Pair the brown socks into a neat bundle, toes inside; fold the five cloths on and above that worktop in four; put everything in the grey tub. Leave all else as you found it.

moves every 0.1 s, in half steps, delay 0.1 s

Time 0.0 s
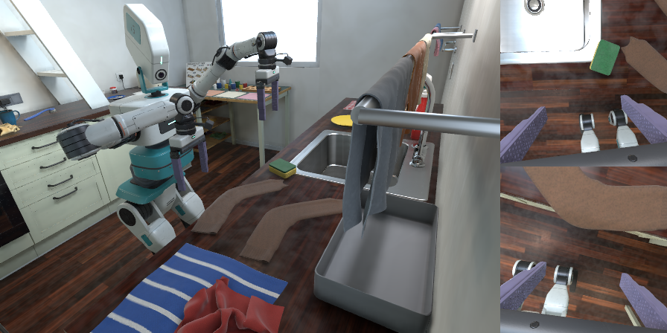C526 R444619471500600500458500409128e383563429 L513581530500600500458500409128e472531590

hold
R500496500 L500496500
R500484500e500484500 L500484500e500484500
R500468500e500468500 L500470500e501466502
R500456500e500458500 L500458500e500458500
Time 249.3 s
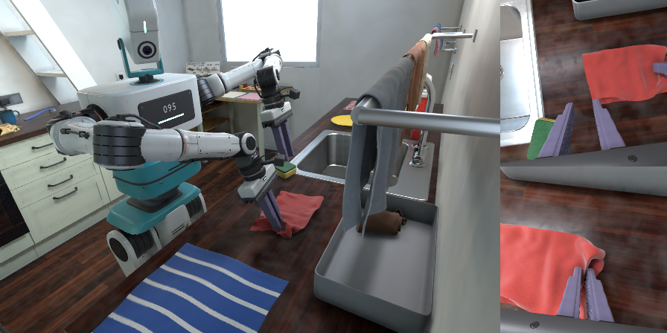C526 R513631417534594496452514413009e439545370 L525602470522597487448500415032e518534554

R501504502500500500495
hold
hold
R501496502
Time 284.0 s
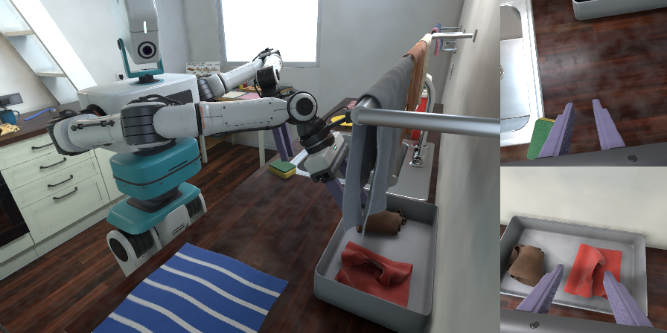C526 R556597381550584479452507413069e448540383 L525602470522597487448500415032e518534554

R511542480496502499484
R511548480496502499500
R512546482493502498493
R513548486493502498500
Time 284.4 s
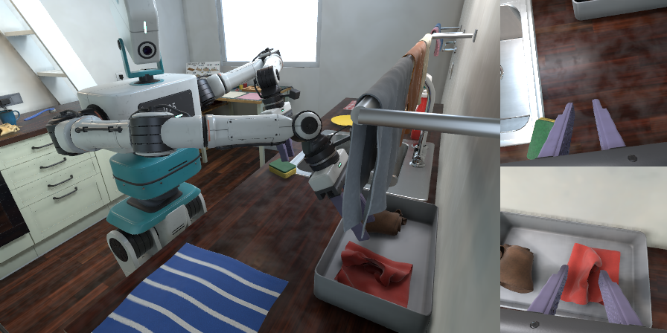C526 R558607377550583475450504413046e450545384 L525602470522597487448500415032e518534554

R511548489496504499500
R512548490498502499500
R513550494497500497500
R511550495
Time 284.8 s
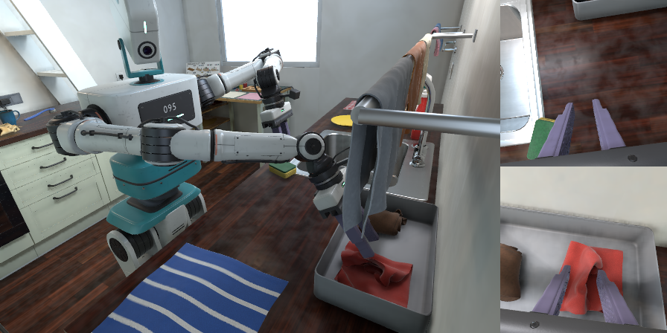C526 R561617374551582472449502414046e452552388 L525602470522597487448500415032e518534554

R510546497499500498490
R509536502499500498500
R507526504
R505516505
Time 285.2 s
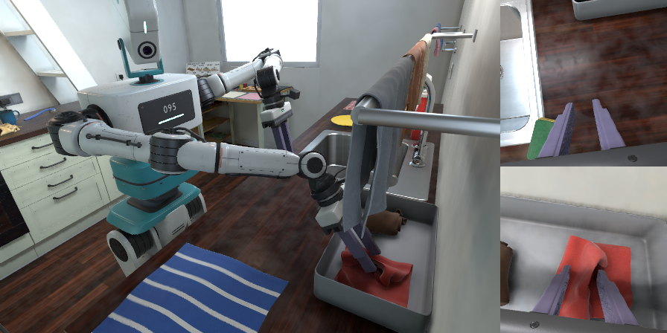C526 R563627374552581471449502414046e454559391 L525602470522597487448500415032e518534554

R502512501
R500508500
R500508500
hold
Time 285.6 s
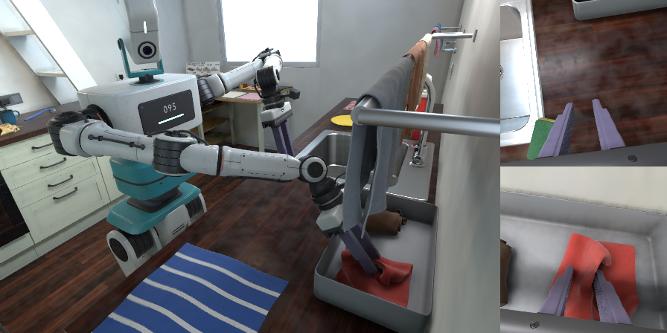C526 R564629375552581471449502414036e455561394 L525602470522597487448500415032e518534554

hold
hold
R500502500499502502500
R500504500499502502507
hold
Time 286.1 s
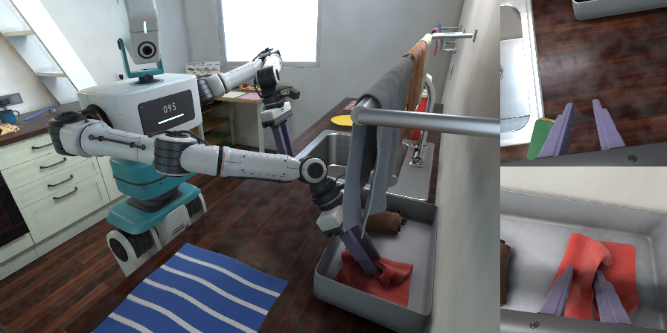C526 R564630374551581471449501414036e455561395 L525602470522597487448500415032e518534554

hold
hold
hold
hold
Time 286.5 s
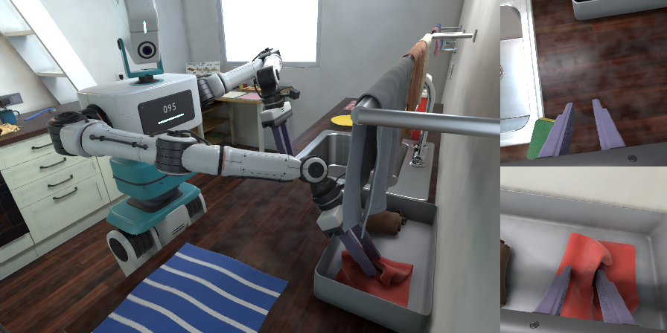C526 R564630374551581470448501414043e456562395 L525602470522597487448500415032e518534554

R498504501500500500507
hold
R497504497500500500507
R496504495
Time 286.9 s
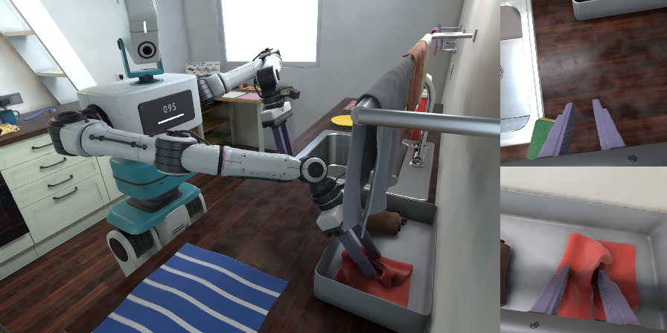C526 R564630375551581470448501414050e455561395 L525602470522597487448500415032e518534554

R495504491501500502509
R495504489
R493504491
R493504491498502501500
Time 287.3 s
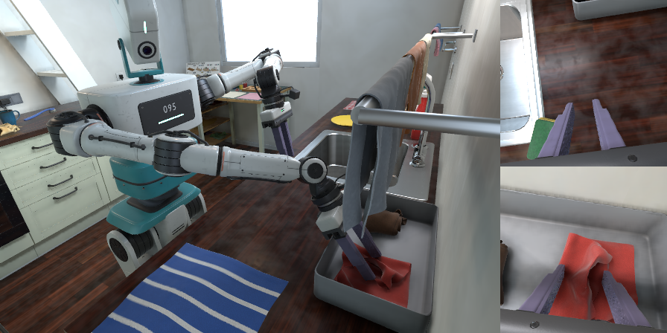C526 R563630373551581470448501414066e455561394 L525602470522597487448500415032e518534554

R493504491
R495504491
R496504493
hold
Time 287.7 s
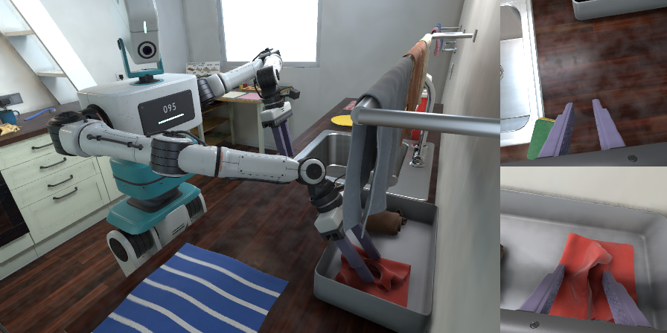C526 R562630372551580469448500415066e454561392 L525602470522597487448500415032e518534554

hold
hold
R499504496501500502507
R499504496501500502514
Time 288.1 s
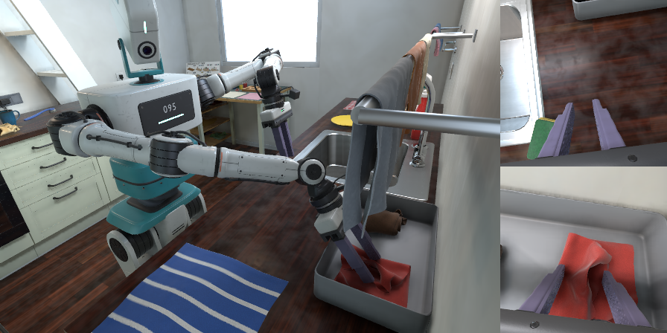C526 R562630372551580469448500415066e454560391 L525602470522597487448500415032e518534554

R497504497
R497502497500500500509
R496502493
R495502491500500500507
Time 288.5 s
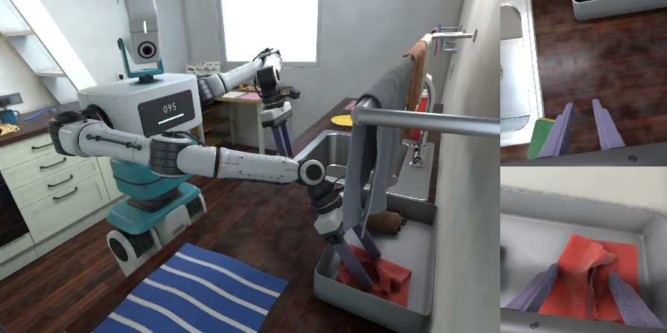C526 R562630371551581469448500415087e454560391 L525602470522597487448500415032e518534554

R494502493
R494502493500502500505
R495502491
R496502493
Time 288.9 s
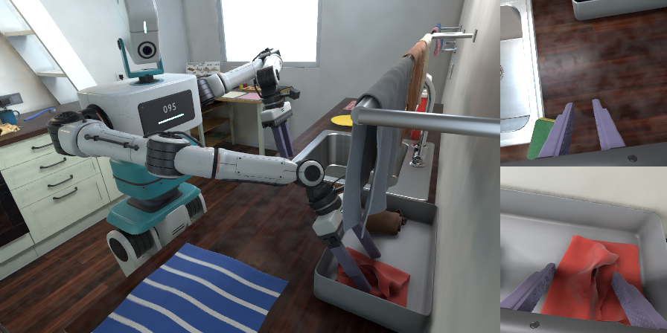C526 R560630369550580469447500415099e453560389 L525602470522597487448500415032e518534554

R496502493
R496502493
hold
R499500496
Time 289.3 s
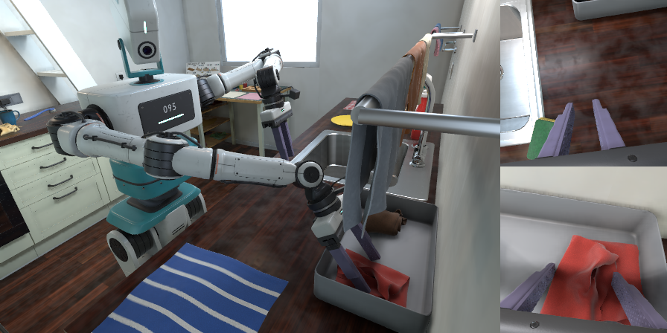C526 R560630368550580469447500415099e452560388 L525602470522597487448500415032e518534554

R499488498
R498474501502498499500
R497458503
R495446504502498499491
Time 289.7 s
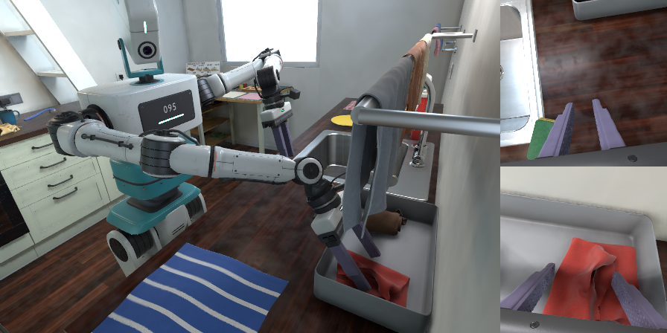C526 R559626368551581469448500415099e451558386 L525603470522597487448500415032e518534554

R493440504505498503500
R491436505505498505481
R489432505506500507500
R487432506507500509489
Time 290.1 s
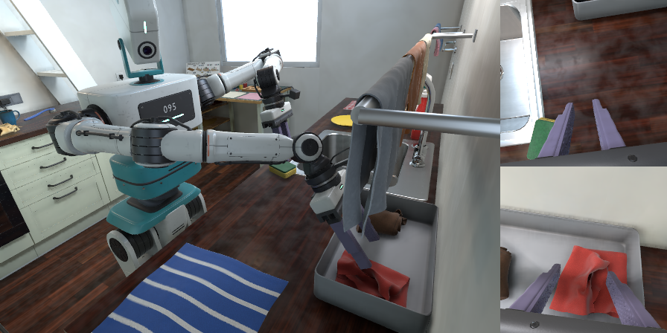C526 R557612369549583472449502414080e450550383 L525602470522597487448500415032e518534554

R488434508507498509500
R487434506507498509487
R487434504507500509500
R486436502507500509490
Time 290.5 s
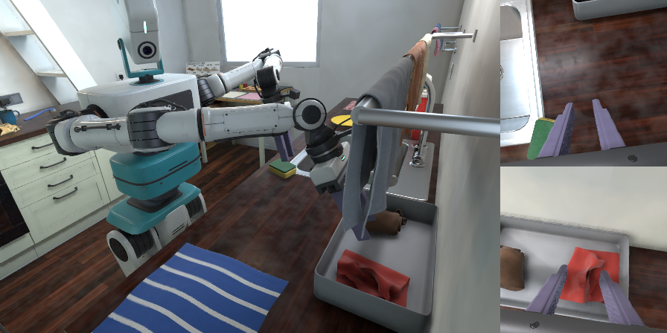C526 R554597370544587477449503414056e449543385 L525602470522597487448500415032e518534554

R485440500507500509500
R485446498506500507494
R487458499505500505500
R491468498504500505500
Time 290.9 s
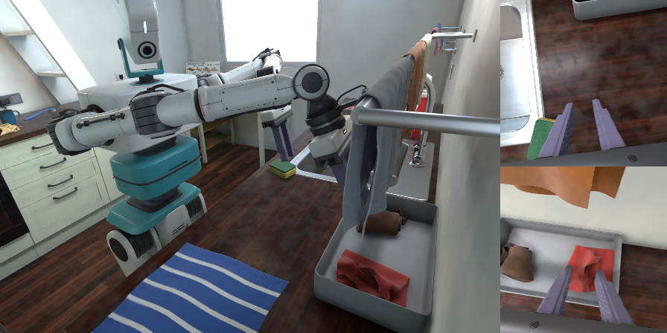C526 R551584370539590482449505414040e451537390 L525602470522597487448500415032e518534554

R496484501
hold
hold
hold
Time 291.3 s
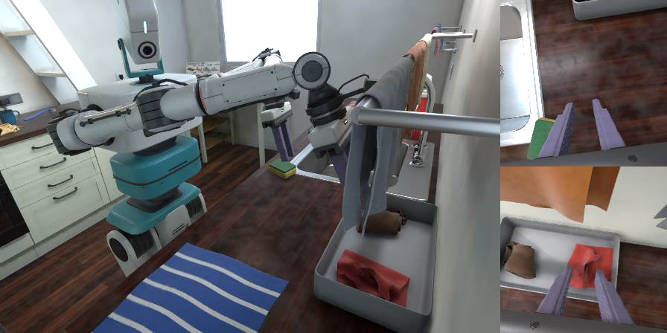C526 R550581370537591483449505414040e453536395 L525603470522597487448500415032e518534554

R499512498
R499526498
R501540496498500499500
R501550498
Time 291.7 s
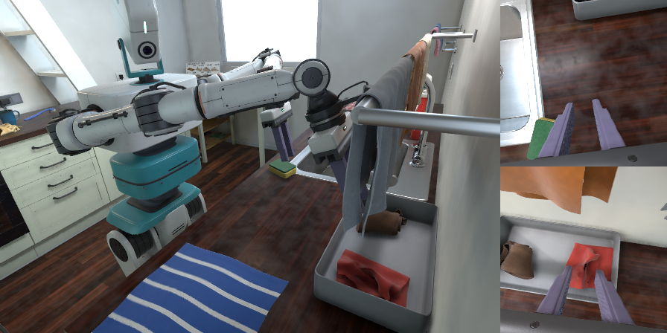C526 R550585370538591482449504414040e452537392 L525602470522597487448500415032e518534554

R501556498
R501562496498502499503
R503564495
R503562495498500499500
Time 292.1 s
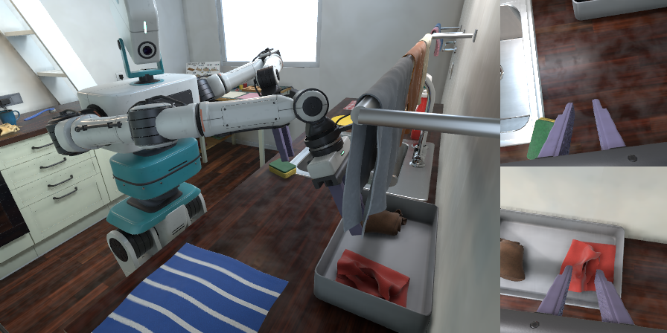C526 R551598369538590480449503414040e450542386 L525602470522597487448500415032e518534554

R503560497498500499500
R505562496498502499503
R507562494496502499503
R511560493
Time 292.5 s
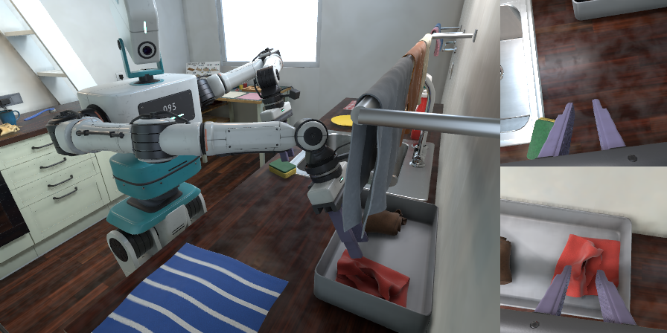C526 R552612368539590478448502415043e450548384 L525602470522597487448500415032e518534554

R512554492
R512548490498500499500
R512540492
R511528493
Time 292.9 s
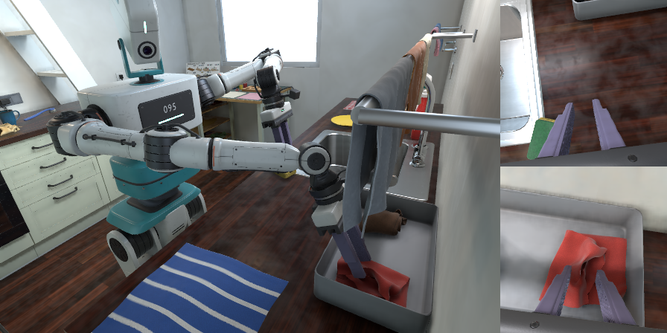C526 R554624366539589476448500415043e453556389 L525602470522597487448500415032e518534554

R505514496
hold
R500500500
R500500500500500500489
hold
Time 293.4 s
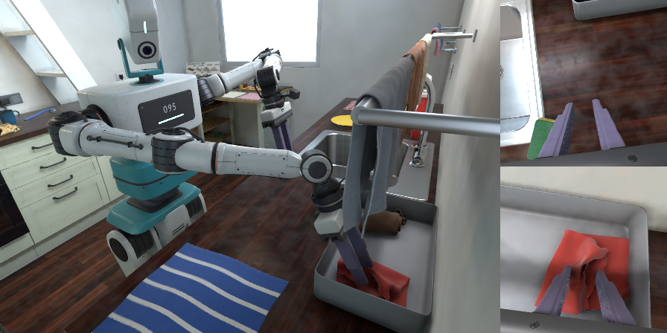C526 R555626365539589476448500415043e455559393 L525602470522597487448500415032e518534554

hold
hold
hold
hold
R500500500500500500490
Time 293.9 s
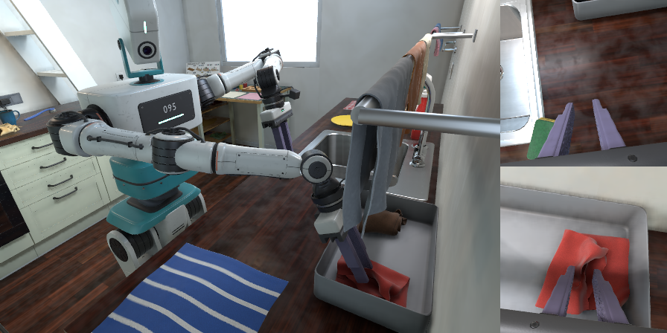C526 R555626365539589476448500415032e455559393 L525602470522597487448500415032e518534554

hold
R500500500500500500491
hold
R500500500500500500494
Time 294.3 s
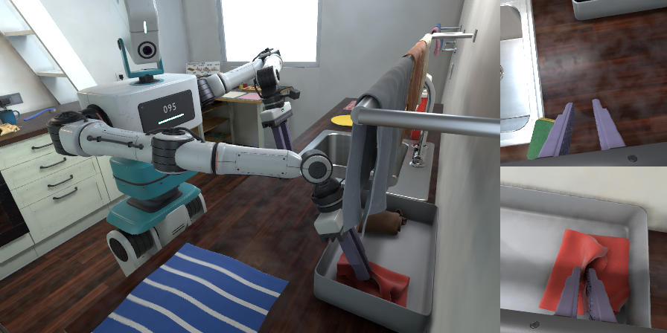C526 R555626365539589476448500415013e455559393 L525602470522597487448500415032e518534554

R500500500500500500494
hold
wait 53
R499494498
R498486494
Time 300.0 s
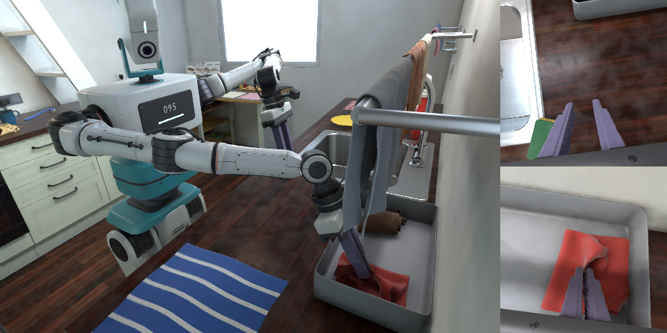C526 R555626365539589476448500415005e455559393 L525602470522597487448500415032e518534554

R495478489
R492474486
R491472482
R491474482
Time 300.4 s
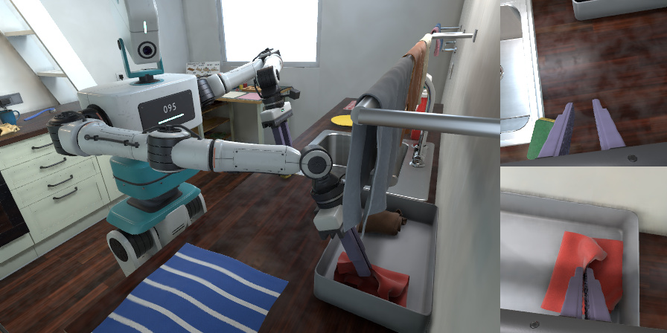C526 R554622363539589476448500415005e453556390 L525602470522597487448500415032e518534554

R489476482
R488476480
R488478478
R488482478
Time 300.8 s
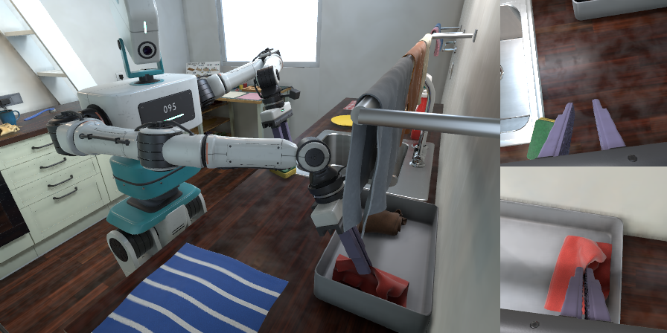C526 R552617360539589476448500415005e451553385 L525603470522597487448500415032e518534554

R489486482
R492490488
R496496493
hold
